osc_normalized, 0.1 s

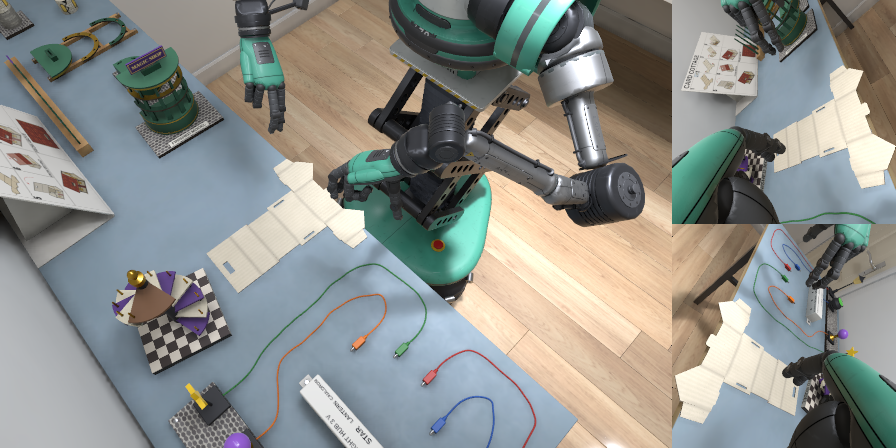R 440 -136 203, 27 -14 -95, 30 95 -6, 96, tips 15 -12 123, 24 105 124, 6 106 125, -10 40 66, -22 39 60. L 455 171 202, 25 10 -96, -34 94 1, 96, tips 15 12 123, 24 -105 124, 6 -106 125, -10 -40 66, -21 -39 60. Base. Camera 768 484 910, -30 -39 -87, -73 68 -5

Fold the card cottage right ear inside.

[0.000, 0.000, 0.000, 0.000, 0.000, 0.000, -1.00, 0.000, 0.000, 0.000, 0.000, 0.000, 0.000, 0.000, 0.000, 0.000, 0.000, 0.000, 0.000, 0.000, 0.000, 0.000, -0.003, -0.040, -0.007, 0.023, -0.013, -0.049, -1.00, 0.000, 0.000, 0.000, 0.000, 0.000, 0.000, 0.000, 0.000, 0.000, 0.000, 0.000, 0.000, 0.000, 0.000, 0.000, 0.000, 0.000, 0.000]
